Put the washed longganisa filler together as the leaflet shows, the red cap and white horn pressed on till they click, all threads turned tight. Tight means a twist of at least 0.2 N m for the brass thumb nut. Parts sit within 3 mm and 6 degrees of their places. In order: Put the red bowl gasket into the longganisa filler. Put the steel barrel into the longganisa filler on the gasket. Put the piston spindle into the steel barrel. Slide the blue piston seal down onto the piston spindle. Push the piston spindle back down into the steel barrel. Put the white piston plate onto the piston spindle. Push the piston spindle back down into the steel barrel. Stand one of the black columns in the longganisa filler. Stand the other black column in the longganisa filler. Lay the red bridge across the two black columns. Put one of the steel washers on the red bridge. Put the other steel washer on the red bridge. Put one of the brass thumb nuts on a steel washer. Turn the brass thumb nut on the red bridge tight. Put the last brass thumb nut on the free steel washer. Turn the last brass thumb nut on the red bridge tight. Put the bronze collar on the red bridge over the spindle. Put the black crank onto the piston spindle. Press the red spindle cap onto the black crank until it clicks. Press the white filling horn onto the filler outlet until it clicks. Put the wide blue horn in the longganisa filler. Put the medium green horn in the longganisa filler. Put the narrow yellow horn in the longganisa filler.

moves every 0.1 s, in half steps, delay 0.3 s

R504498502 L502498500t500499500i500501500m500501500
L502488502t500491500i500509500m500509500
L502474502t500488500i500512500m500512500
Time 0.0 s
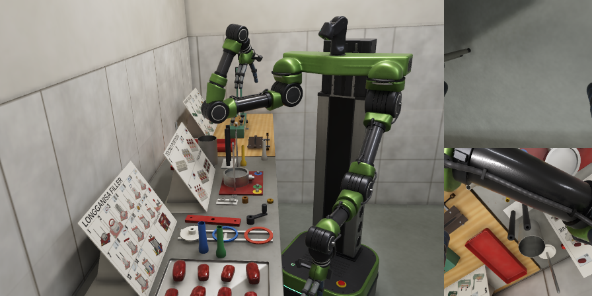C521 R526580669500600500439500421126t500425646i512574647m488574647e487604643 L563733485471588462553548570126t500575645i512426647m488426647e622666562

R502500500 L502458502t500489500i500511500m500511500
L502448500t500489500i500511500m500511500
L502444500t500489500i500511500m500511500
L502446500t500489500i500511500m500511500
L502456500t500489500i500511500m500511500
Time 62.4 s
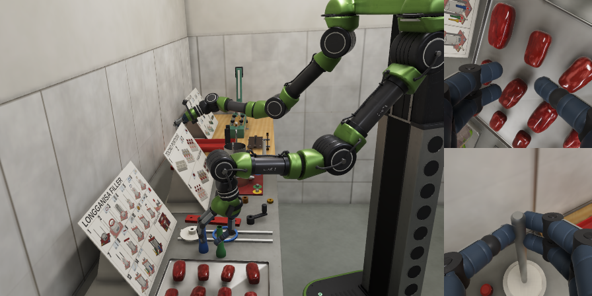C521 R434636705427550545552499585004t500490644i512511646m488511646e560605652 L483658477454588489586548520029t500524646i512478647m488478647e579605500

R510474500
R518448504
R534410509
R552382509500498500500
R570362501500496500500
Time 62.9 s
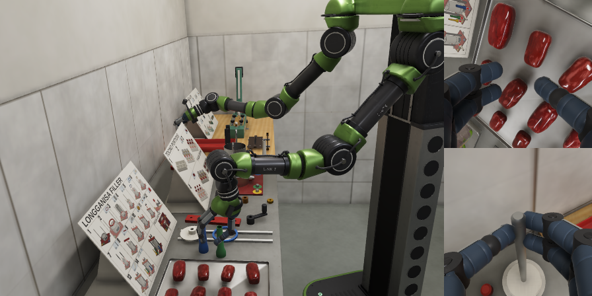C521 R434635705427551545552499585004t500490644i512511646m488511646e560606652 L483658477454588489586548520029t500524646i512478647m488478647e579605500

R586360489500494500500
R602370472500490500500
R613384452500488500500
R621404430500486500500
R623422412500482500500
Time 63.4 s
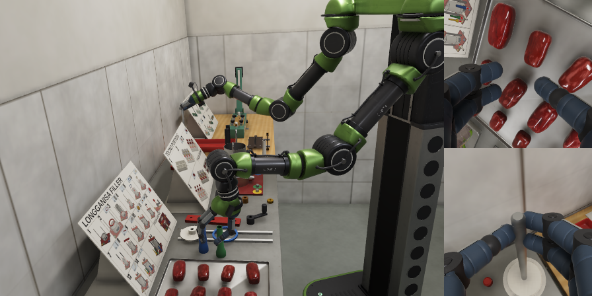C521 R447610705425550543550499587004t500490644i512511646m488511646e567610652 L483658477454588489586548520029t500524646i512478647m488478647e579605500

R620440394500480500500
R614452382500478500500
R604462372500474500500
R596464363502472500500
R588464357502470500500
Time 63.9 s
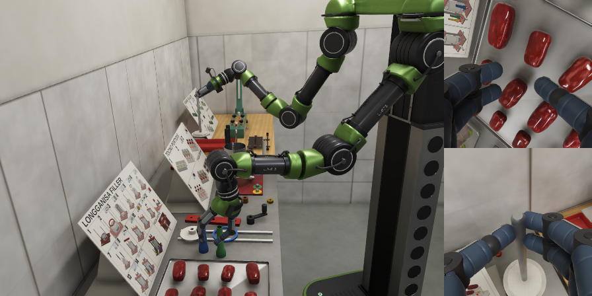C521 R470595688421550534540499592004t500490644i512511646m488511646e579619646 L483658477454588489586548520029t500524646i512478647m488478647e579605499

R584462355502468500500
R582460355500466500500t500520490m500480491
R584460357500464500500
R590468365500464500500
R594478377500464500500
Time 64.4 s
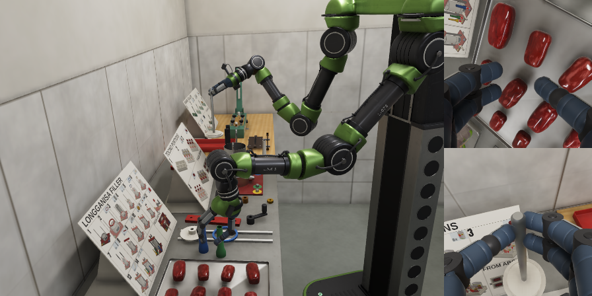C521 R486589664416550521524498597004t500490644i512511646m488511646e587623640 L483658477454588489586548520029t500524646i512478647m488478647e579605500

R590494397500468500500
R579508421500474500500
R559524447500480500500
R536536469500486500500
R518530484
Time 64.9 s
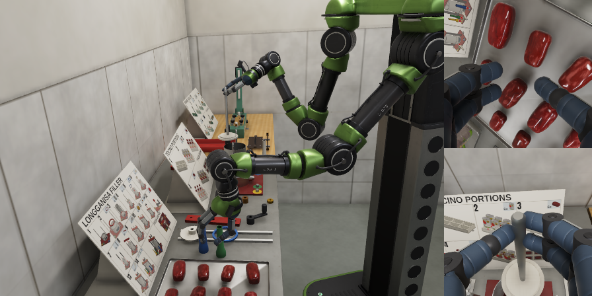C521 R503584640413550502502498600004t500490644i512511646m488511646e594626633 L483658477454588489586548520029t500524646i512478647m488478647e579605500

R508518494
hold
hold
hold
hold
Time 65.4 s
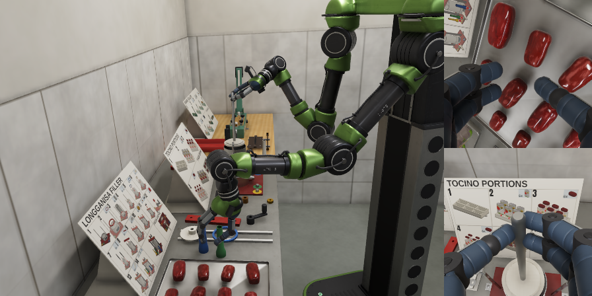C521 R508590634413550496494498600004t500490644i512511646m488511646e603629628 L483658477454588489586548520029t500524646i512478647m488478647e579605500

hold
hold
R504498500
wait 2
R504504502
R504508504
R504514504m500480490
R504516502
R504518500
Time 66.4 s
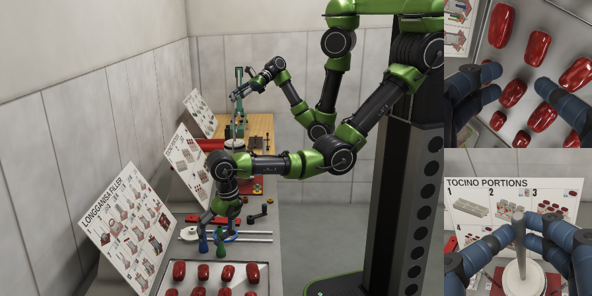C521 R509590634413550496494498600004t500490644i512511646m488511646e604629628 L483658477454588489586548520029t500524646i512478647m488478647e579605500

R504518500
R504520500
R504522500
hold
hold
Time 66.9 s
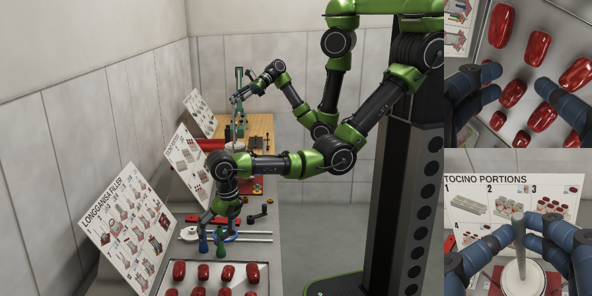C521 R509594635413550496494498600004t500490644i512511646m488511646e608629626 L483658477454588489586548520029t500524646i512478647m488478647e579605500

hold
hold
hold
R502520498
R504542498
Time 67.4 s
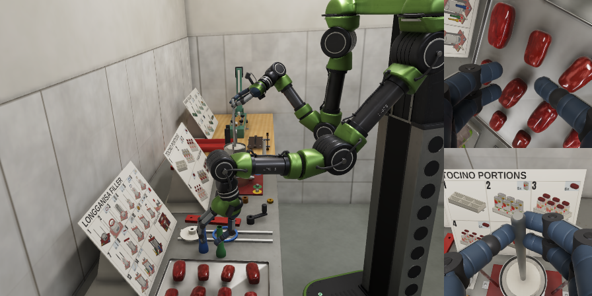C521 R509597635413550496494498600004t500490644i512511646m488511646e610629625 L483658477454588489586548520029t500524646i512478647m488478647e579605500

R504572498
R504588498502500500500
R504602498t500519491m500479489
R504606498
R504600498502500502500
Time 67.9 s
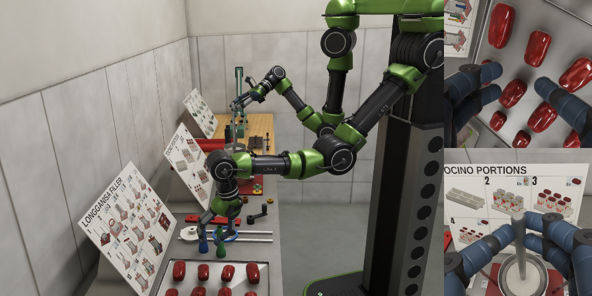C521 R509602635413550496494498600004t500490644i512511646m488511646e614629622 L483658477454588489586548520029t500524646i512478647m488478647e579605500

R504586498
R506564498
R506544498
R504524500
hold
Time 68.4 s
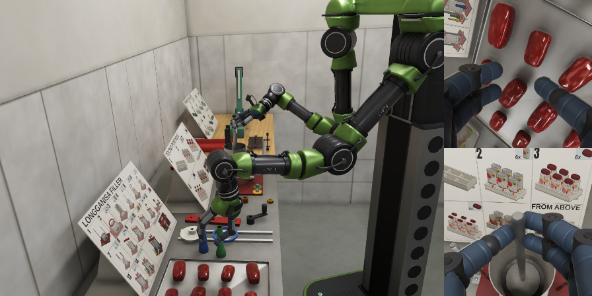C521 R509624635413549496494497600004t500489645i512511646m488511646e627629615 L483658477454588489586548520029t500524646i512478647m488478647e579605500

hold
hold
hold
R502502500t500515493i500487494m500484492
Rt500505498i500495498m500494498
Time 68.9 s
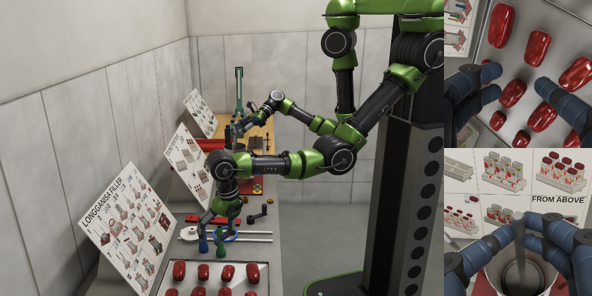C521 R509628634413549496494496600004t500489645i512511646m488511646e628628615 L483658477454588489585548520029t500524646i512478647m488478647e579605500

Rt500499500i500501500m500501500
Rt500498500i500502500m500502500
Rt500497500i500503500m500503500
R500500500t500496500i500504500m500504500
Rt500490500i500509500m500509500
Rt500492500i500507500
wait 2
R506496500
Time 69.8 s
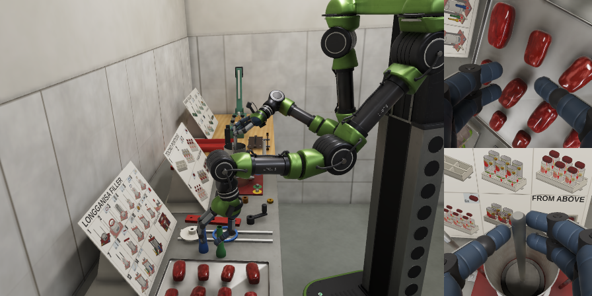C521 R509628634413549496494496600016t500483645i512516646m488516646e628628615 L483658477454588489585548520029t500524646i512478647m488478647e578605499

R520488500
R540478501t500495500i500506500m500505500
R570460499t500486501i500514501m500513501
R590450487500496500500t500479500i500522500m500521500
R581460449504480500500t500474500i500526500m500526500
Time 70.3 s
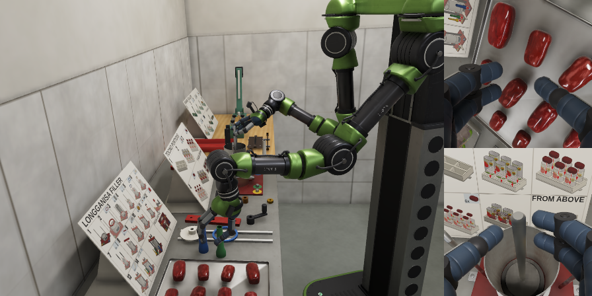C521 R510628634413549496494496600027t500478645i512521646m488522646e628628614 L483658477454588489585548520029t500524646i512478647m488478647e579605499

R551482405506462502500t500473500i500528500m500528500
R516510370508448502500
R492530356508446502500
R480544352506452502500m500504499
R476554350506462502500
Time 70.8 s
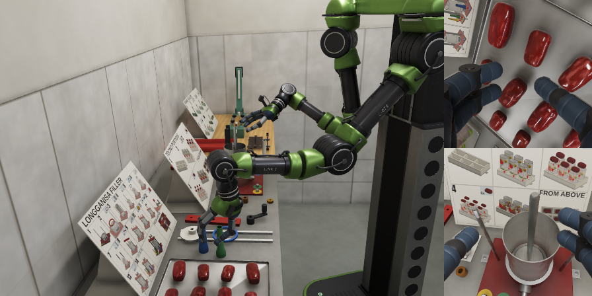C521 R523621628413549490486495599082t500450646i512549647m488549647e636626608 L484658477453588489585548520029t500524646i512478647m488478647e579605499

R476560350
R478564348
R480566350
R480568350
R478572352
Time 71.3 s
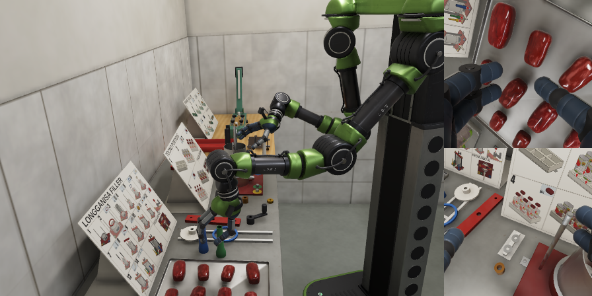C521 R520629599419549468458490590103t500439646i512560647m488560647e638626617 L483658477454588489586548520029t500524646i512478647m488478647e578605499

R476574354
R474578356
R472580358
R468584360
R466588365
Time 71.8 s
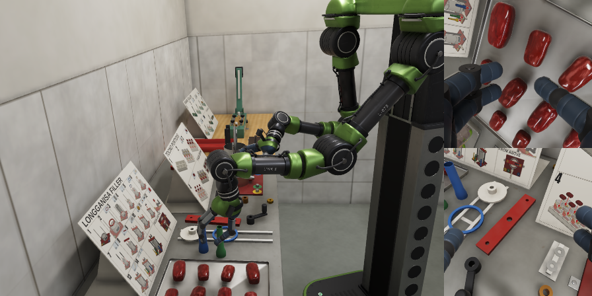C521 R515643570419549467457489590104t500439646i512560647m488560646e635627627 L483658477454588489585548520029t500524646i512478647m488478647e578605499

R462590375498498500500
R462588389
R461582411
R465574435
R467564457
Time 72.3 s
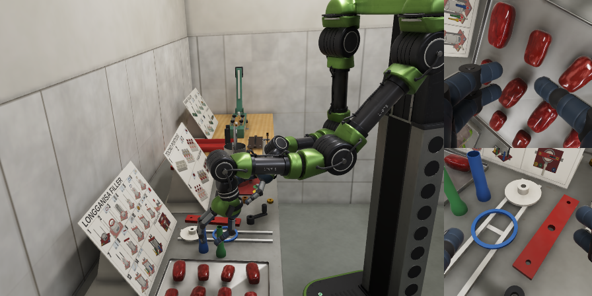C521 R509660543419549467457489590104t500439646i512560647m488560646e619629624 L483658477454588489585548520029t500524646i512478647m488478647e579605500

R472554474
R482536488
R492520496
hold
hold
